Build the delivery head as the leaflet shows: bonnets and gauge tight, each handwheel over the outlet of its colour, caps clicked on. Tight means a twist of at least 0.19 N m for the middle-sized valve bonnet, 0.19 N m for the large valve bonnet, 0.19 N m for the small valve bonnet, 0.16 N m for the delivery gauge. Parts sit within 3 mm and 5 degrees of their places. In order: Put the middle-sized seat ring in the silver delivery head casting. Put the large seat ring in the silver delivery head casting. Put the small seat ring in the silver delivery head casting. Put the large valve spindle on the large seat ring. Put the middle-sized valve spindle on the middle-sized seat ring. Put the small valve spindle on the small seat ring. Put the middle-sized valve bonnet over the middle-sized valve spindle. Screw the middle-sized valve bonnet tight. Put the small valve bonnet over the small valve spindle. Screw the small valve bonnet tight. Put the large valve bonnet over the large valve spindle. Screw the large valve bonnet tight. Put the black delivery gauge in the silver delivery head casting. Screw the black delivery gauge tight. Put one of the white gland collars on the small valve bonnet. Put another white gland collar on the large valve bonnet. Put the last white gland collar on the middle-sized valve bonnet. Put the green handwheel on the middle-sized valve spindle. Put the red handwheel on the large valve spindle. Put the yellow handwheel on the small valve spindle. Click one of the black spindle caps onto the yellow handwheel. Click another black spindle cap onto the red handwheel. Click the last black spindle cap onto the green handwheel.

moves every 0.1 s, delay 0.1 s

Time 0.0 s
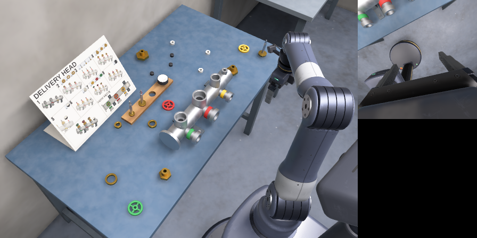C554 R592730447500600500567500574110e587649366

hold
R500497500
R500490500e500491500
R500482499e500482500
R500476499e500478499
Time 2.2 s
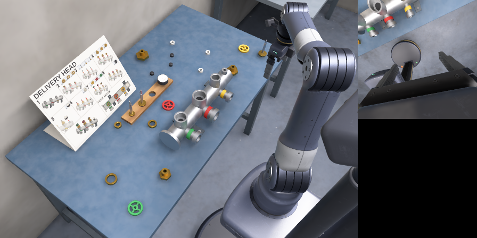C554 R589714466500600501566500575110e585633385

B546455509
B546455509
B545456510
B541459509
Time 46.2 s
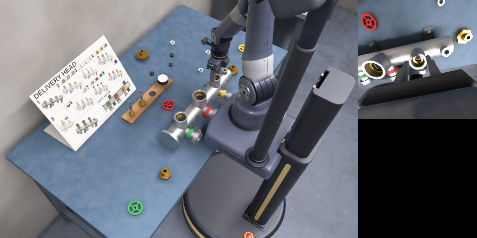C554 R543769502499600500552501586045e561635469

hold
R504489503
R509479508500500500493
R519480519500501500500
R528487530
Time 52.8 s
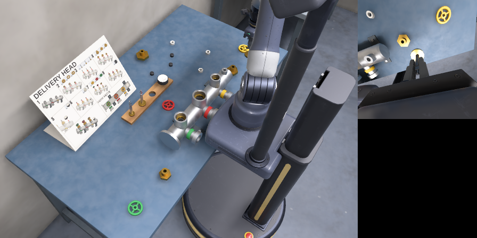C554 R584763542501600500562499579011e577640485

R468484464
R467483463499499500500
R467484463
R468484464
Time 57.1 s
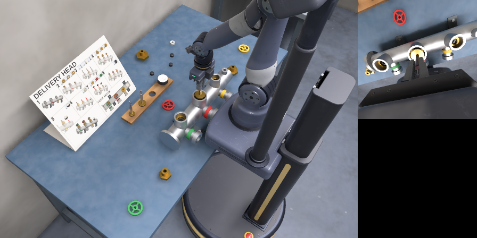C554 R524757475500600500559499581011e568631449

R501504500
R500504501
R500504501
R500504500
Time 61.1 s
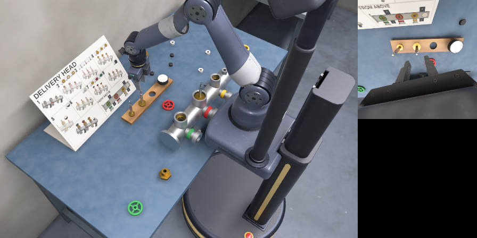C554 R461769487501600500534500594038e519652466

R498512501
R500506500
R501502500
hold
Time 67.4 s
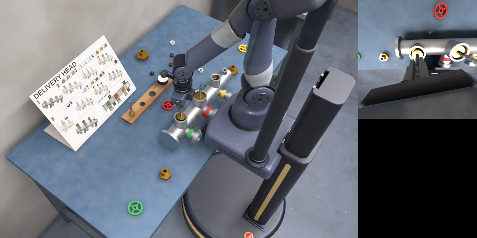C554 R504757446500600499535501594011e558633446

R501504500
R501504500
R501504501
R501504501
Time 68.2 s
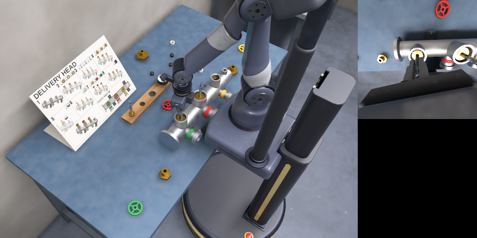C554 R504761446500600500535500594011e553633446

hold
hold
hold
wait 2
R501500500500500500523
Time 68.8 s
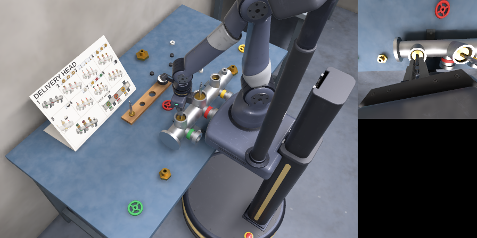C554 R504761446500600499535501594011e553634446

hold
hold
hold
hold
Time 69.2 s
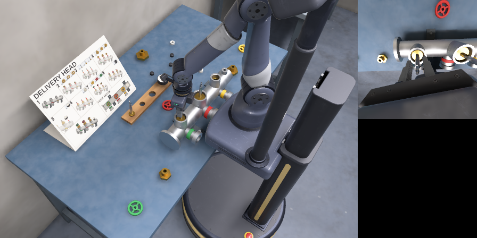C554 R504762446500600500535500594033e553634446

hold
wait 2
R500486501
R499471501
R494464504
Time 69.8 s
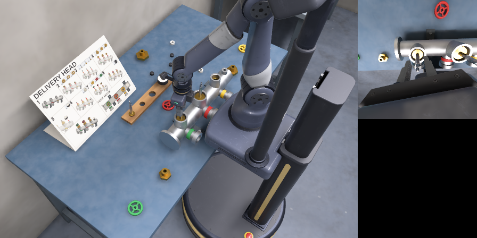C554 R504757446500600499535501594034e555633446

R484465508500500500504
R470481515
R457499521
R453513524
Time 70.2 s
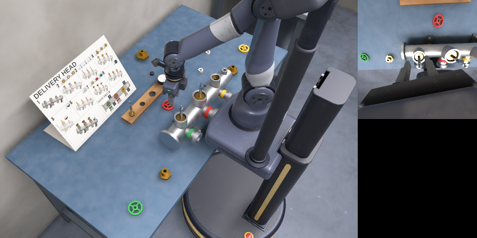C554 R495746450500600499535501594038e561632447

R453516524501500500500
R454518524
R455519523
R456521522
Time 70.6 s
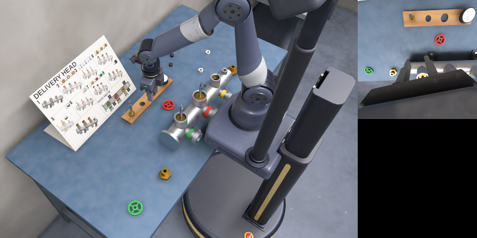C554 R474753460501600500535500594038e539638451

R456522522
R460523520
R465524517
R475523513
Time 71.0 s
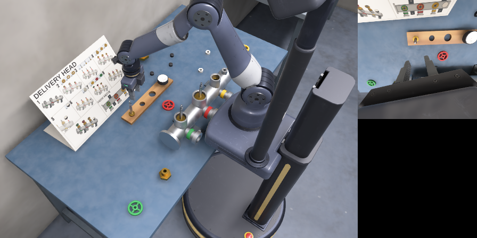C554 R454764470501600500535500594038e517651458

R484522509
R492518504
R498514502
R501507500
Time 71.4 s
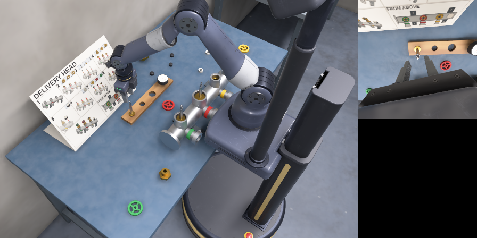C554 R449772472500600500535500594038e511657459

hold
R501500500
hold
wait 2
R502512500
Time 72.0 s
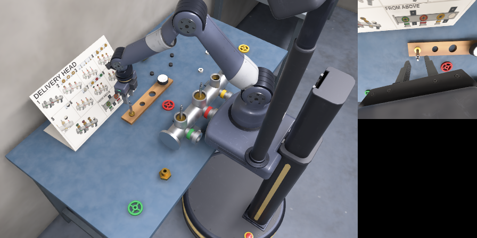C554 R449774472500600500535500594038e510658460

R503524500
R502529501
R501526501
R501521500
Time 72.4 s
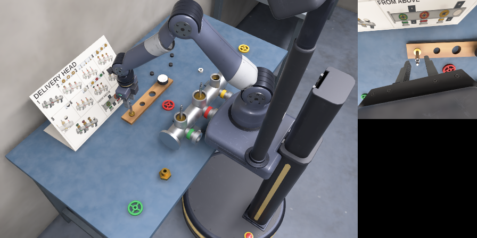C554 R449784473500600500535500594038e505664461

R501513500
R502506500
hold
hold
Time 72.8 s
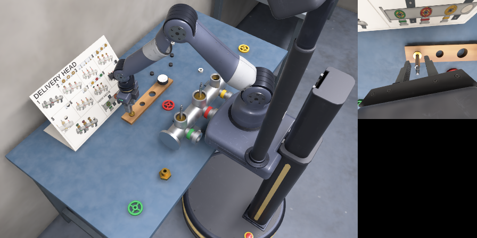C554 R449789472500600500535500594038e503666461

R501499500500500500462
hold
hold
hold
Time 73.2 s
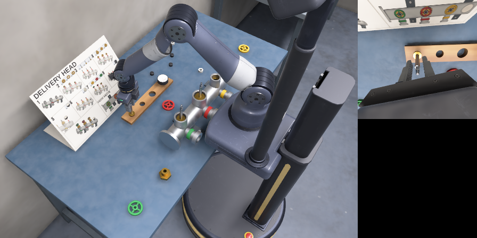C554 R449789472500600500535500594024e503666461

hold
hold
R501497501
R501486501
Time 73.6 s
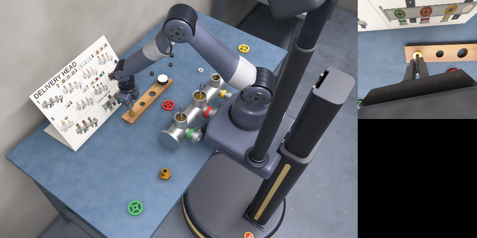C554 R449789472500600500535500594011e503666461

R504473501
R516466504
R530465509
R541469513
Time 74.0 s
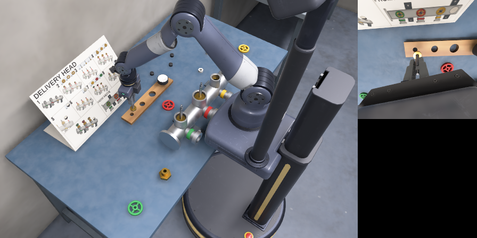C554 R456776475500600500535500594011e513656461

R546474513
R547478514
R548480514
R549481515
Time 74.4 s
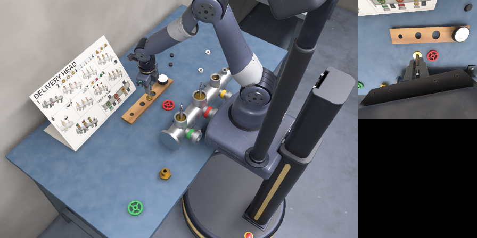C554 R473767480499600500535500594011e525647462

R550481515
R549482514
R549482514
R549483515
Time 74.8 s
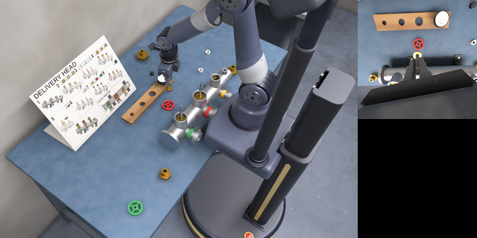C554 R494759486499600500535500594011e542638462

R548483515
R548482515
R549482515
R549484515
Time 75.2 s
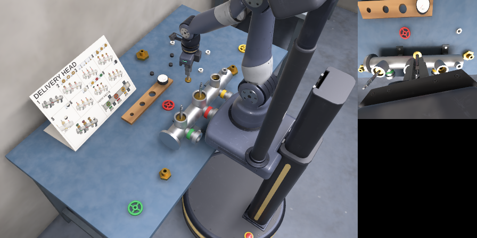C554 R518751494499600500535500594011e563632455

R548486514
R546489514
R540494513
R533501511
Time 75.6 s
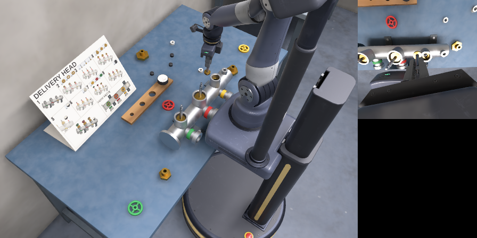C554 R535747499499600500535500594011e571631449

R524508508
R513512505
R504512502
R500507501
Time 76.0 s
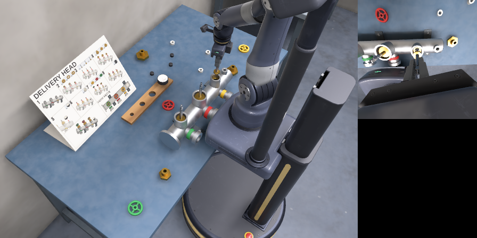C554 R544750502500600500535500594011e572631449

R500502500
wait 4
R500500500
hold
R500500500
hold
hold
R500501500
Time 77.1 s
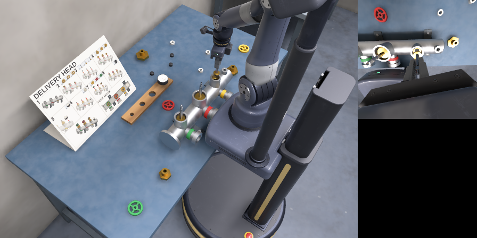C554 R543752502500600501535499594011e571631451

R499503500500501500500
R499504499
R500505499
R501505500
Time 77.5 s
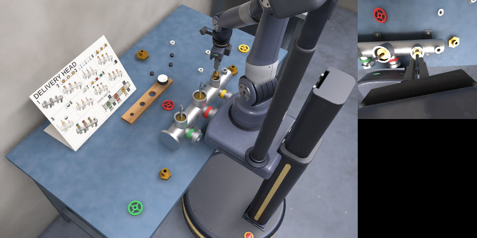C554 R543753502500600501536499593011e570631452

R501505501
R500504500
R500504500
R500505500
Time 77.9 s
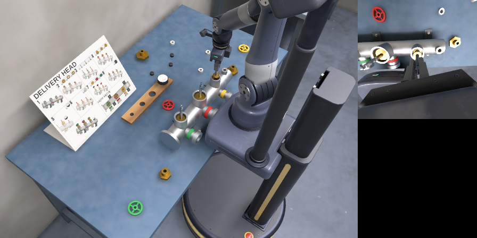C554 R543755502500600501536500593011e569632455

R500505500
R500504500
R501504500
R501505500
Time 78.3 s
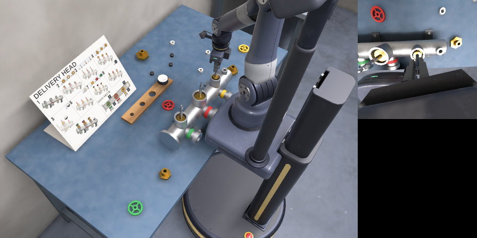C554 R543758502500600501536499593011e568632457

R500505500
R500504500
R500504500
R501505500
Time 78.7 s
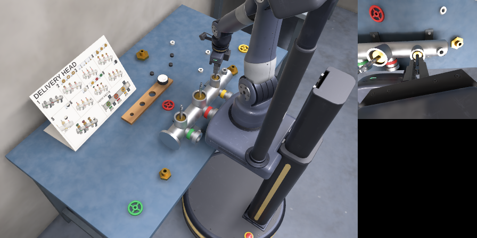C554 R543760502500600501536499593011e567632459

R501505500
R500504500
hold
R500499500
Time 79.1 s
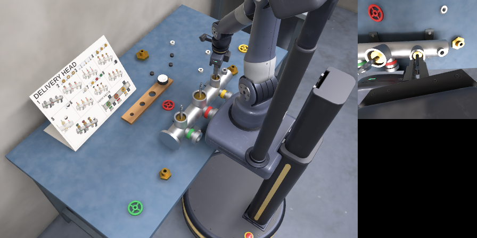C554 R543761502500600501536500593011e566633461

hold
hold
hold
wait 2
R500500500500500500523
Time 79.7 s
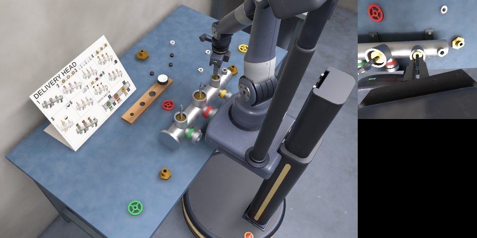C554 R543761502500600501536499593011e566633460

hold
hold
hold
hold
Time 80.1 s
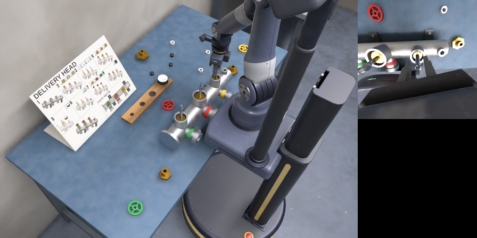C554 R543761502500600501536499593034e566633460

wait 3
R500487501
R500473501
R501462501500497500500
R504459505500494500514
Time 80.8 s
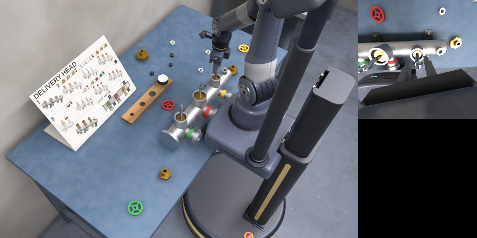C554 R543754502500600501535499594034e571631451

R512472518499488500500
R520489531499481500500
R524507537499476499500
R525520538500473499500
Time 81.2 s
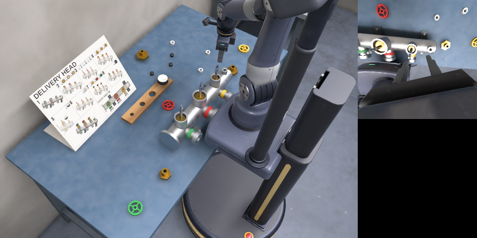C554 R548743509499600500518500598048e572631449

R524528537500472500500
R524530535500471500500
R523532533500471500500
R522535532501471500500
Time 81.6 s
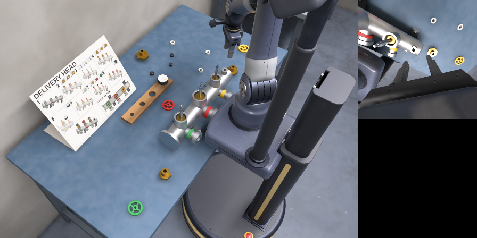C554 R558754525500600499477501597048e569634468

R520538530501472500500
R518538527501474499500
R515538522500477499500
R511536516500482500500
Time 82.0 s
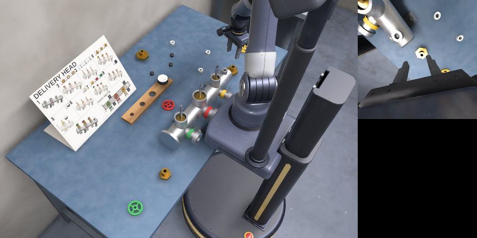C554 R567769538500600500440500580048e571642490

R507532509501488500500
R504526504501493500500
R502520501501496500500
R501514500
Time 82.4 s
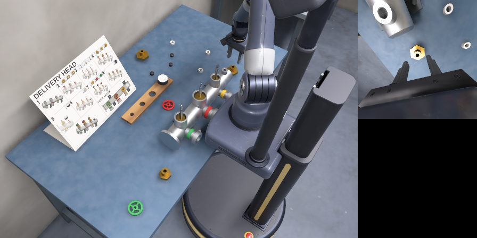C554 R570783543500600500425500566048e572651503

R500507500
hold
hold
hold
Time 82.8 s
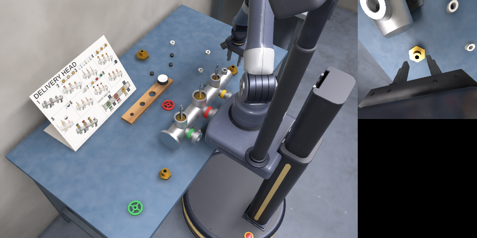C554 R570787544500600500424500565048e572653506

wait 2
R500499499
hold
R500500499
R500500499
hold
R500501500
R500510500
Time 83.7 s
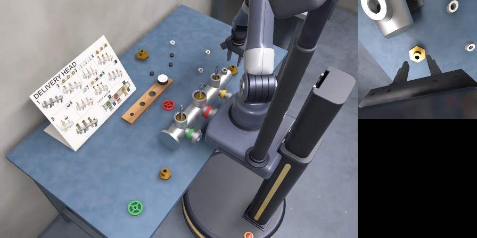C554 R570787543500600500424500565048e572653506

R501519499
R501521499
R501519499
R500515499
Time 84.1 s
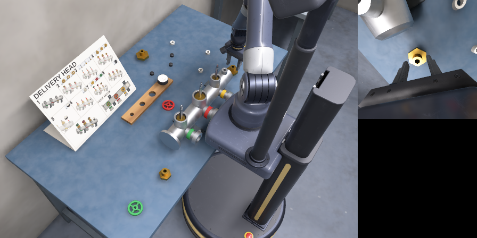C554 R571795544500600500424500565048e572658511

R500511499500500500460
R500506500500500500460
R500501500500500500460
R500499499500500500462
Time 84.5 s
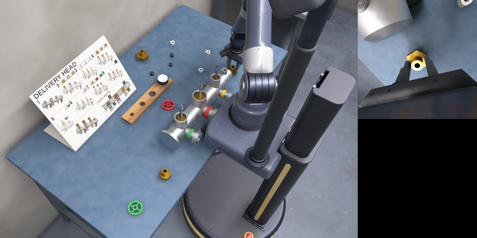C554 R571799544500600500424500565034e572661514

hold
hold
R500498499
R499486499500498500500
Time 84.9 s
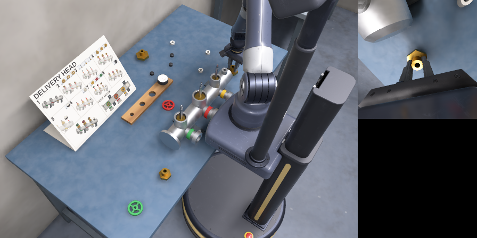C554 R571799543500600500424500565026e572661514

R499471499500495500500
R496458497500491500500
R492449495500487500500
R487448491500484500500
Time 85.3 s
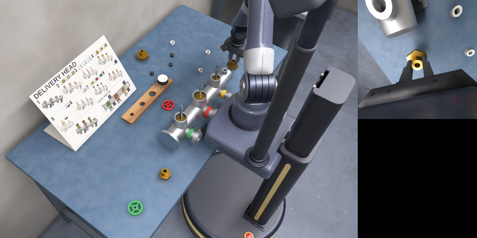C554 R569786543500600500418500557026e571654506

R481451487500483500500
R474455482500481500500
R468461478500480500500
R464469475500479500500
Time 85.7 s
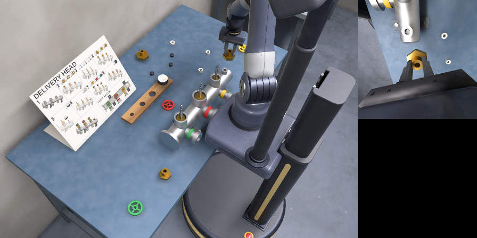C554 R560765536501600500406500534026e568641487

R461474473499478500500
R459480472499478501500
R458483470500477501500
R459484467500476500500
